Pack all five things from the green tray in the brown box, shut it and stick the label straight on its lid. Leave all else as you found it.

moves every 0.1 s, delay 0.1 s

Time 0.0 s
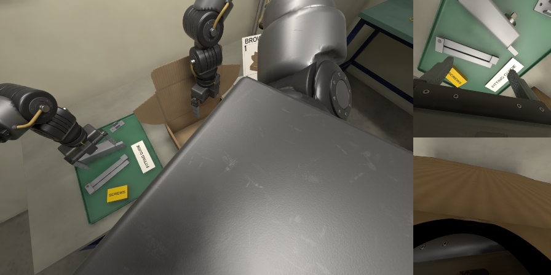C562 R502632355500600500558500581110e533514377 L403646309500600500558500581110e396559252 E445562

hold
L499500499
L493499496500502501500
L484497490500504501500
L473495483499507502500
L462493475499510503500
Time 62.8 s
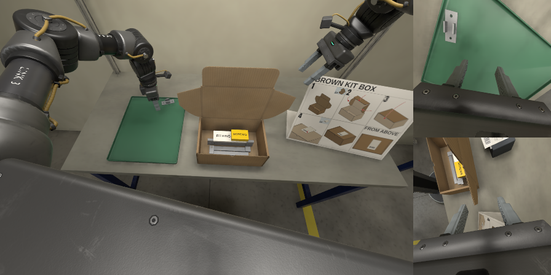C559 R587597370458591502505500600061e608525303 L443653389500600499526499404056e414553344 E514559

hold
hold
hold
hold
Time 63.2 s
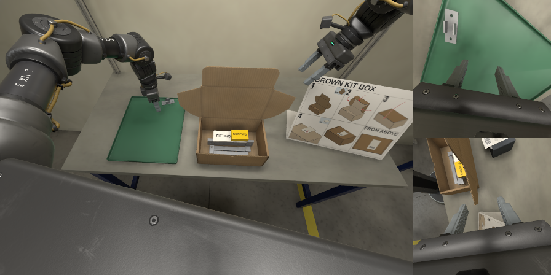C559 R587597370458591502505500600061e608525303 L442656390500600500527500404056e415555344 E514559

L501501501
L501501501
hold
L500500499
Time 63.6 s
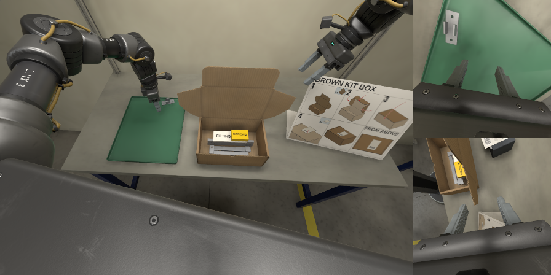C559 R587597370458591502505500600061e608525303 L443656390500600500527500404056e415555344 E514559

hold
hold
B504500500
B515500500
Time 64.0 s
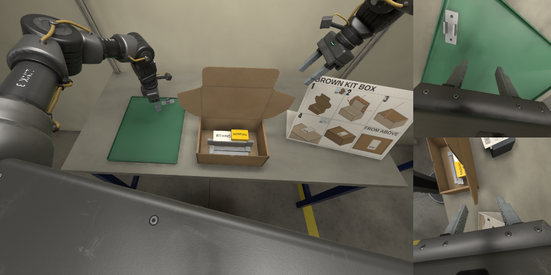C559 R587597370458591502505500600061e608525303 L443656390500600500527500404056e415555344 E514559

B530500500
B541500500
B545500501
B543500501
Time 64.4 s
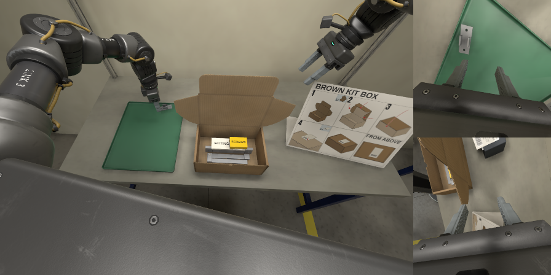C559 R587597370458591502505500600061e608525301 L443656390500600501527501404056e414555342 E514559

B533500500
B517500500
hold
hold
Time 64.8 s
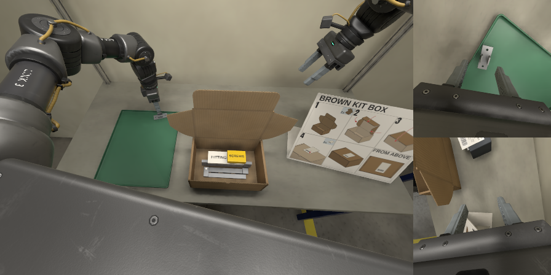C560 R586599368458591501505501600061e607525296 L442657387500600499527499404056e413555338 E514559

hold
hold
hold
hold
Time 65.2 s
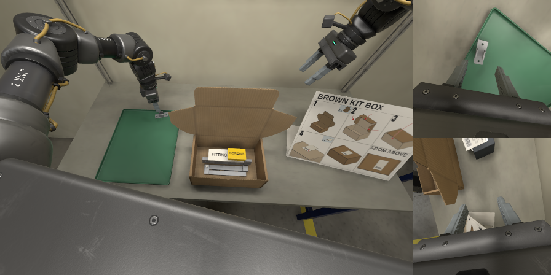C559 R587595370458591503505499600061e611524304 L442654390500600501527501404056e413555346 E514559

hold
hold
hold
hold
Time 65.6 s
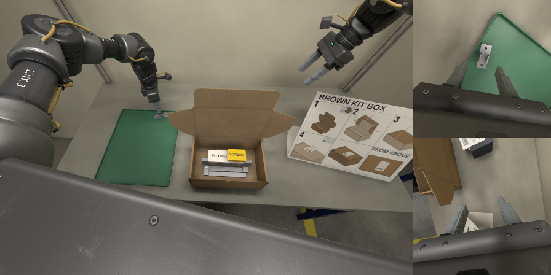C559 R587598369458591501505501600061e607525301 L442657389500600500527500404056e415555341 E514559

R499497494 L498505492
R500500499 L498516494
L499524498
L501522502
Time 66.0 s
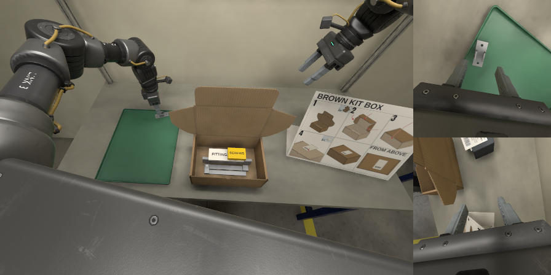C559 R587597370458591502505500600061e608525304 L442660389500600501527501404056e415558345 E514559

L501513500
L500502498
hold
hold
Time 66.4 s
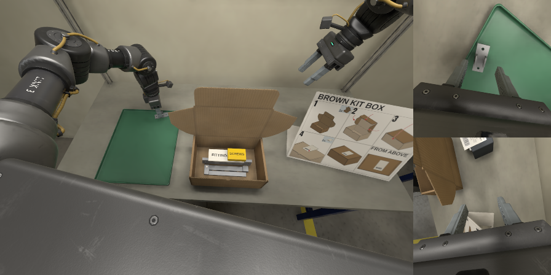C559 R587598370458591502505500600061e608525303 L442665388500600500527500404056e416561343 E514559

L500506501
L500512502
L500514500
L500512499500500500460
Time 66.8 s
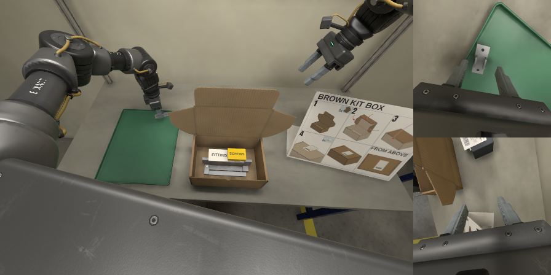C559 R587598370458591502505500600061e608525303 L442668388500600500527500404056e417563343 E514559

L500508499500500500460
L500503500501500500460
L500500500501500500461
L500500500500500500500
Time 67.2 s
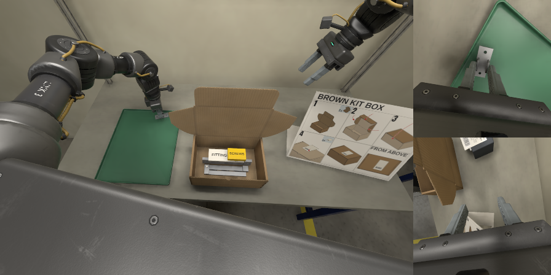C559 R587597370458591502505500600061e608525303 L442671389500600501527501404024e418566344 E514559

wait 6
L500500499
hold
hold
hold
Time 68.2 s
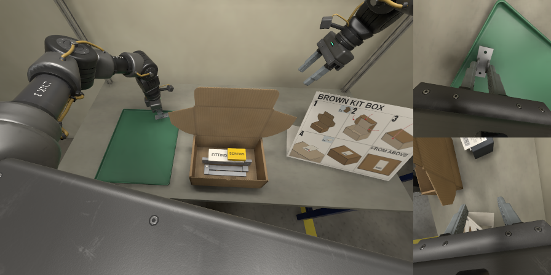C559 R587597370458591502505500600061e608525303 L442671388500600501527501404023e418566343 E514559

L500500500500500500510
L500500500500500500508
hold
hold
L500502500
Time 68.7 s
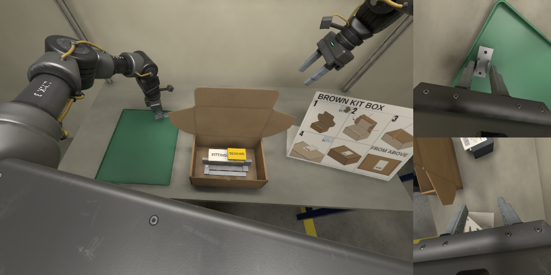C559 R587597370458591502505500600061e608525303 L442671388500600501527501404031e418566343 E514559

L502505500
L503506500500500500469
hold
hold
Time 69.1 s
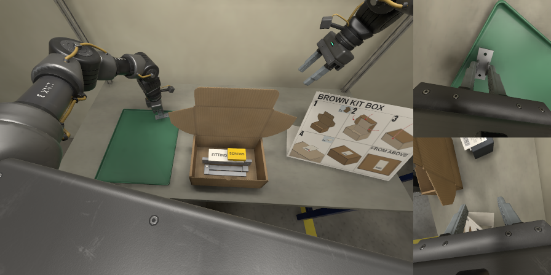C559 R587597370458591502505500600061e608525303 L443672389500600501527501404024e419567344 E514559

L500502499
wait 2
L500490500
L500476500
L500461500
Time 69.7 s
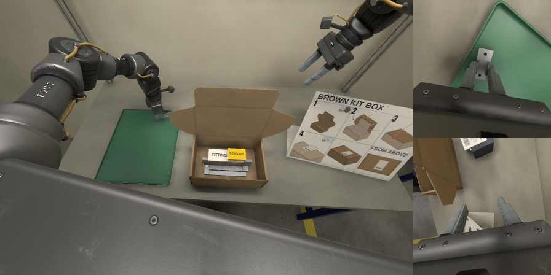C559 R587598370458591502505500600061e608525303 L443672388500600501527501404023e418566344 E514559

L500453499e488466501
L500448500e489464501
L500452500e492467498
L500469500e495480498
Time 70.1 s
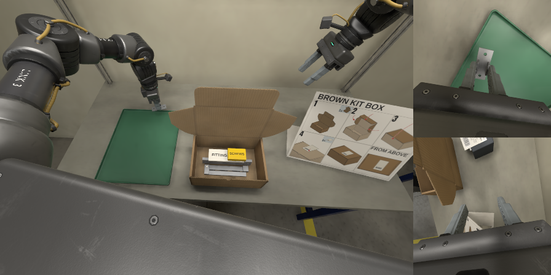C559 R587597370458591502505500600061e608525303 L443653389500600501527501404023e413553343 E514559

L500488500
hold
L500500500
hold
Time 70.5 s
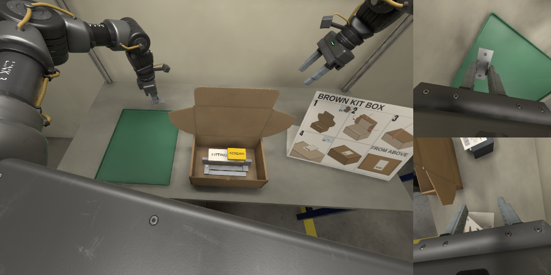C559 R587597370458591502505500600061e608525303 L443645389500600501527501404023e411548343 E514559

B491500500
B475500500
B460500500
B453500500
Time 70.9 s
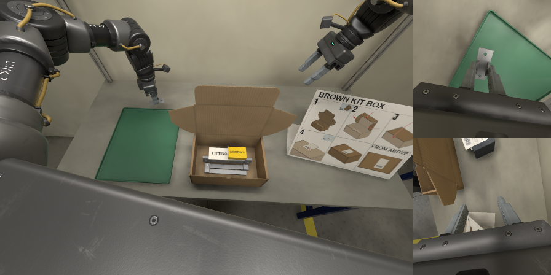C559 R587598369458591501505501600061e607525300 L442646387500600500527500404023e411548340 E514559

B453500500
B462500500
B477500500
hold
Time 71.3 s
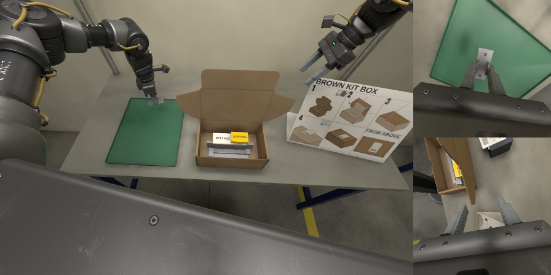C559 R587596370458591503505499600061e610525304 L443644389500600502527501404023e411548345 E514559

hold
hold
hold
hold
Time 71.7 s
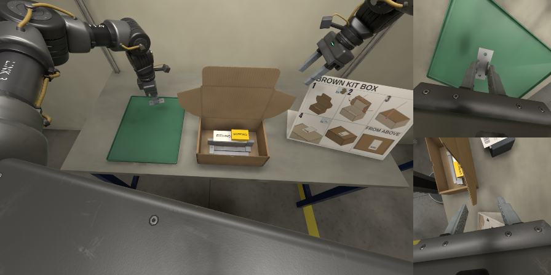C559 R587598370458591502505500600061e608525301 L443646388500600500527500404023e411548341 E514559

hold
hold
hold
hold
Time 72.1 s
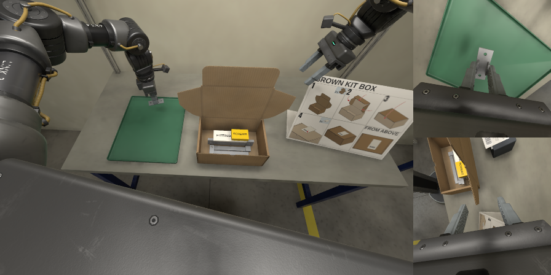C559 R587596370458591503505499600061e609525304 L443644389500600501527501404023e411548344 E514559

hold
L500500480500505500500
L500495452502510500500
L502493440502512500500
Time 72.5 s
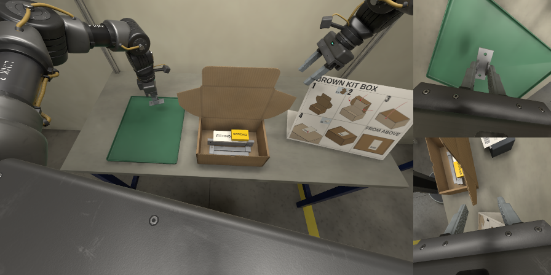C559 R587598370458591501505501600061e607525301 L442645384500600500524500403023e408547340 E514559

L507494442501512500500e479493490
L518497450500511500500
L529500457500510500500
L540500464500509500500
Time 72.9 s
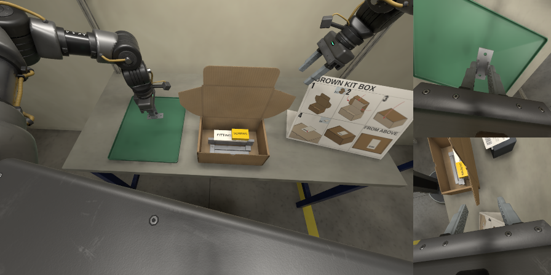C559 R587596370458591502505500600061e609525304 L445643366500600504509504401023e399545339 E514559

R501500500 L546498471500507500500
L551498479500505500500e547498517
L553499486e551499516
L555499494500501500500
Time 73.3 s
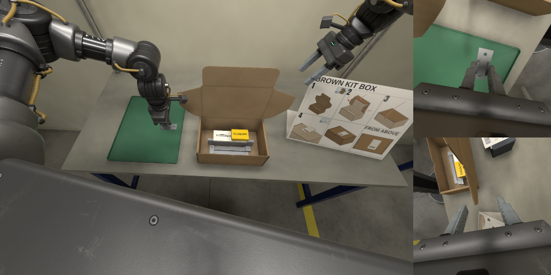C559 R587597370458591502505500600061e608525303 L465643350500600504497504400023e411545343 E514559

L555500497500501500500
L555500498
L555500497
L555499497e553502500
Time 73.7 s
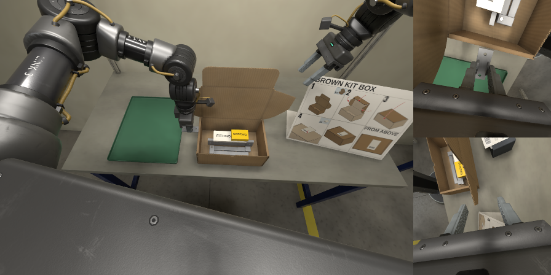C559 R587598370458591502505500600061e608526303 L485644348500600504496504400023e434547347 E514559

L555499497501501500500e552500498
L555499497e553501494
L551499498500501500500e548501492
R500500500 L531500499
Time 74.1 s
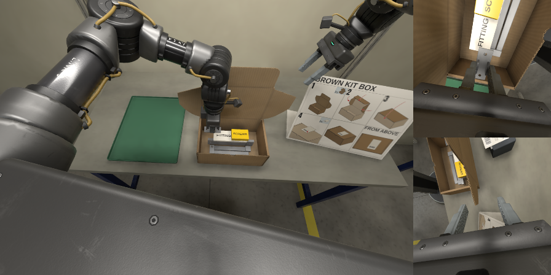C559 R587597370458591502505500600061e608525303 L511643347500600504495504400023e457548346 E514559

L512500499
hold
L497499500
hold
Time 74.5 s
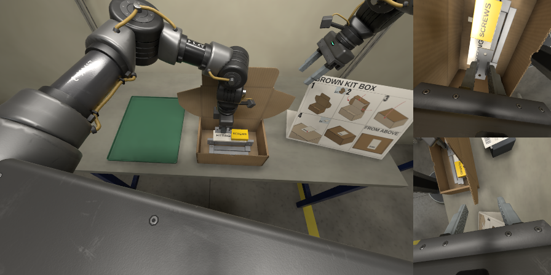C559 R587597370458591502505500600061e608525303 L520643346500600504494504400023e465548344 E514559

hold
L502512507
L502525512
L500532509
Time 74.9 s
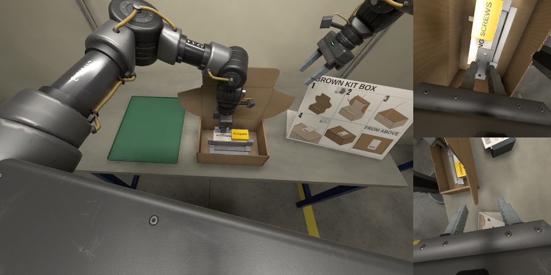C559 R587597370458591502505500600061e608525303 L520645348500600504494504400023e465549344 E514559

L500530505
L500523501
L500515499501500499517
L500506499
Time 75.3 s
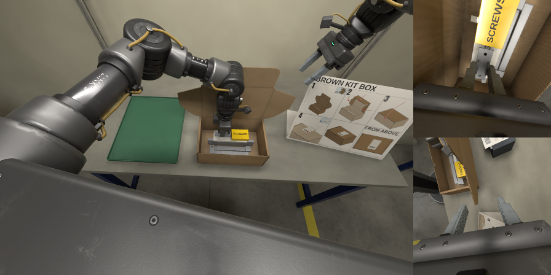C559 R587597370458591502505500600061e608525303 L520656350500600504494504400023e467558343 E514559

L500501499500500500500
L500499500
hold
hold
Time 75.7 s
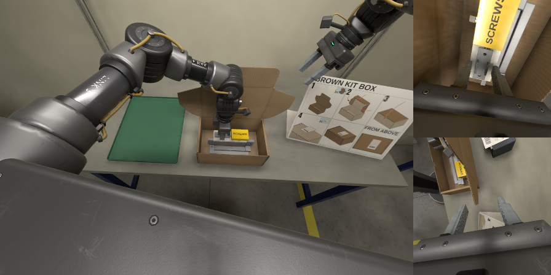C559 R587597370458591502505500600061e608525303 L520659350500600504494504400040e467559343 E514559

hold
hold
L499500499
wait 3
L500476498
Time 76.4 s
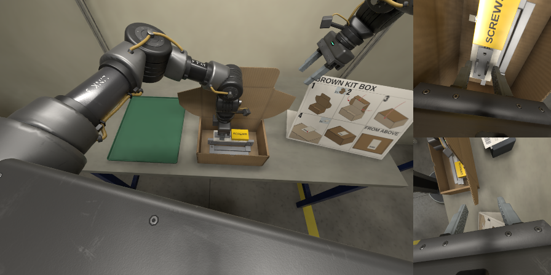C559 R587597370458591502505500600061e608525303 L520659350500600504494504400040e467559343 E514559

L498452496e492465505
L489443495500500498500e478457506
L479447493499500497500
L467454492499500495500
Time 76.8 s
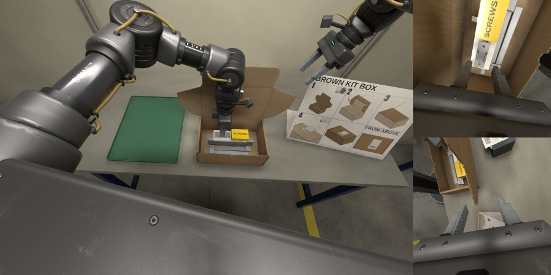C559 R587596370458591502505500600061e607525303 L518642349501600505494505400040e462547345 E514559

L459459493498500494500
L455464492498500494500
L455464492498500494500
L455463491498500493500e434477490
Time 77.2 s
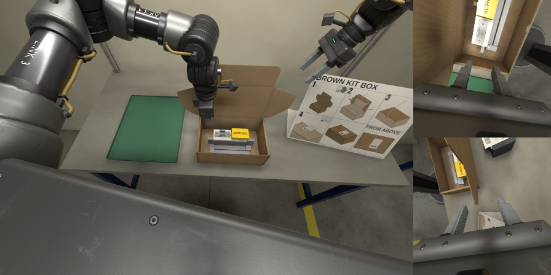C559 R587595370458591502505500600061e608524303 L503624345510599503495504400040e439535346 E514559

L456463491498500493500e435479485
L456463496499500493500
L457465503498500492520
L464468519498501491500
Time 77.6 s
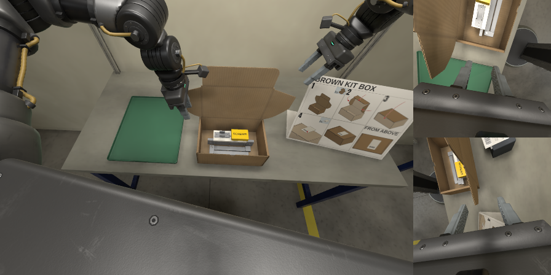C559 R587597370458591502505500600061e608525303 L484610343520598502495503400040e411529341 E514559

L472472535498501490500
L486481547498500490500
L498489555498500491500e499502500
L507496558499500493500
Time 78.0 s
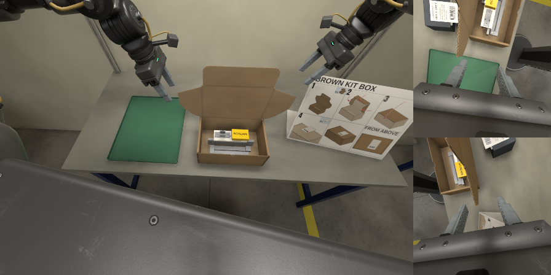C559 R587597370458591502505500600061e609525303 L473598356534594499494501400060e393529332 E514559

L509498554500500494500
L506500534
L502500513
hold
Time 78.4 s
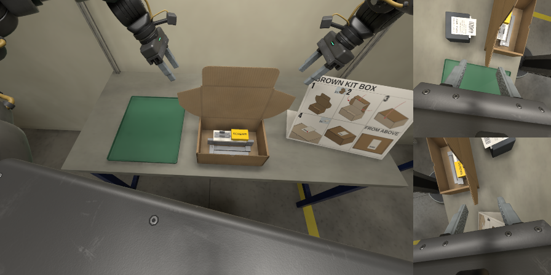C559 R587597370458591502505500600061e608525302 L474597376542591497494499400060e399530336 E514559

hold
hold
hold
L501501501
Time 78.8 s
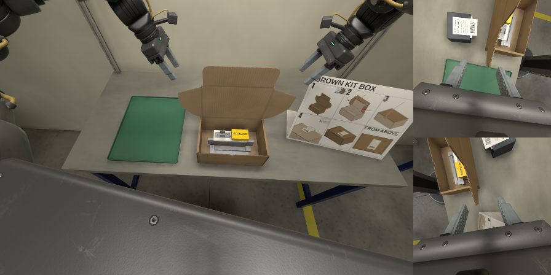C559 R587597370458591502505500600061e608525303 L475597377542591498494500400060e400530337 E514559

L501501501
L501500500
hold
hold
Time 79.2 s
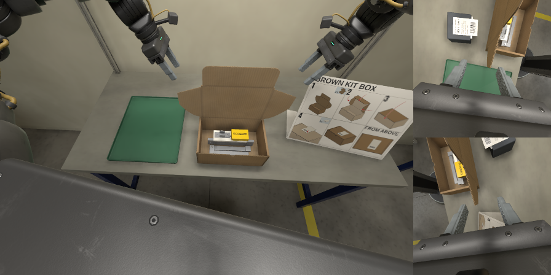C559 R587597370458591502505500600061e608525303 L475597377542591498494500400060e400530336 E514559

hold
R489509497 L504515512
R478519494 L507531522
R476525495500501500500 L509541518
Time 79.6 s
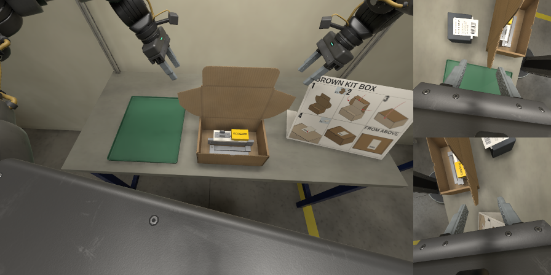C559 R585598370458591502505500600061e609526303 L476599379542591498494500400060e402531338 E514559

R480526499 L509541506500500499500
R485529501 L507533492500500497500
R489528503 L504521482500500495500e484518496
R494517502 L502510475500500492500e475512490
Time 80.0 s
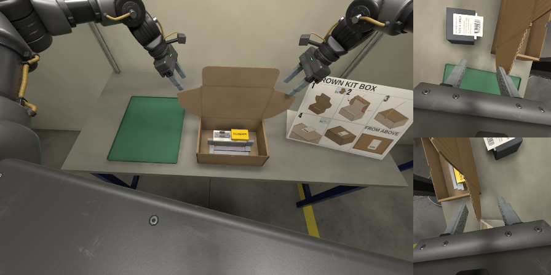C559 R576610368458591502506500600061e610533303 L479616381543590497494499400060e405541340 E514559

L502504472500500490500
L506501473499500487500
R500498500 L512499475499500483500
L515499478499500481500
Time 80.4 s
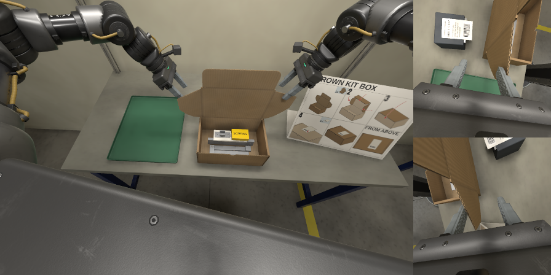C559 R575614369458591502506500600061e610536305 L481618371555583497494500400060e394546336 E514559

R501497500 L516499482499500481500
R504481499 L518499487498500480500
R508467501 L520500492498501480500
R514476513 L522500495499500481500
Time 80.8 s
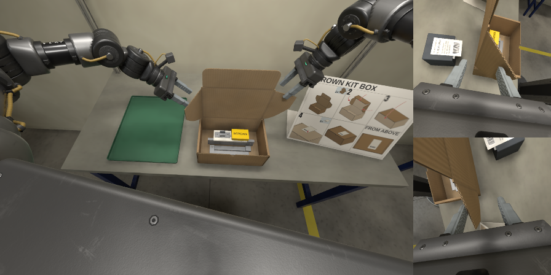C559 R576611369458591502506500600061e610534304 L488618364576565496495500400060e385557329 E514559

R517498524 L524500497500500481484
R514520521 L524501502499500482500
R509533510 L522501505499500485500
R505533494500500503500 L515500503500499491500
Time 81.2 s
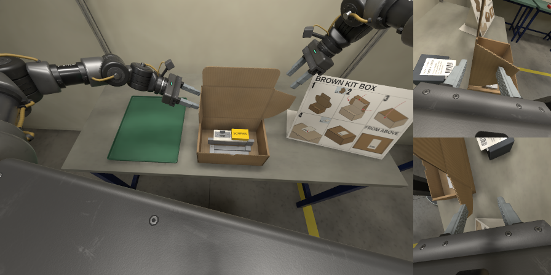C559 R582608376458591503506500600061e600534309 L497618363591542494494500400056e386569328 E514559

R503521482501500506500
R501510474501500507500
R497503472501500509500
R491501475500500512500
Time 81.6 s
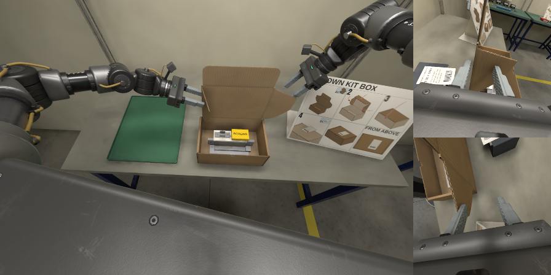C559 R582618371452588503506500600060e611541305 L500618363594534494494500400045e387572328 E514559

R487500478500500516500
R484500480500500518500
R483499483501500519500 L501500500
R481499488501500519500
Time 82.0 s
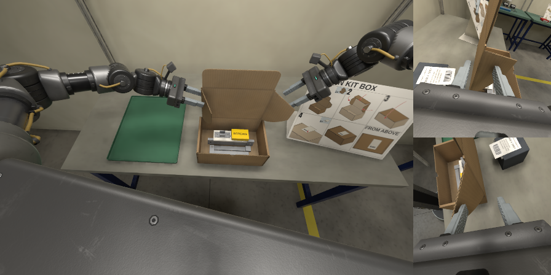C559 R577618361435576504506500600060e626548295 L500618363594534494494500400045e387572328 E514559

R480499493501500519500
R478499497501499519500
R478500500501500519500
R475501502501500519500
